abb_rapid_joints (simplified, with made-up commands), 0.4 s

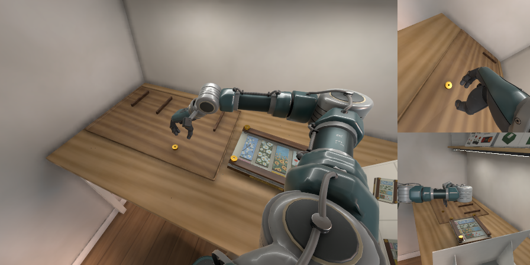R joints 75 79 -82 115 74 -50 18, 502 -272 89, -1 0 -100, 92 39 -1, 39, tips 15 20 124, 24 74 125, 7 74 125, -10 40 66, -21 39 60. Torso joints 635. Base. Head -38 46. Camera 115 -54 557, 55 -42 -72, -61 -79 0
MoveAbsJ [74.8,78.9,-81.8,115.2,73.8,-49.8,17.7], v10, fine, tool0;
g_MoveTo 39.1;
Set_thumb [14.9,19.7,124.4];
Set_index [23.6,73.7,125.0];
Set_middle [6.6,73.9,125.2];
Set_ring [-9.9,40.2,65.6];
Set_little [-21.2,38.7,60.0];
Set_torso [634.8];
Set_base [0.0,0.0,0.0];
Set_head [-37.9,46.1];

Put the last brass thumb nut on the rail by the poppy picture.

MoveAbsJ [71.5,72.6,-83.4,109.0,81.1,-44.3,0.0], v150, fine, tool0;
Set_thumb [14.7,19.8,123.9];
Set_index [23.2,73.2,125.0];
Set_middle [6.2,73.2,124.7];
Set_ring [-10.0,40.2,65.4];
Set_little [-20.9,38.6,59.9];
Set_base [0.1,-0.1,0.0];
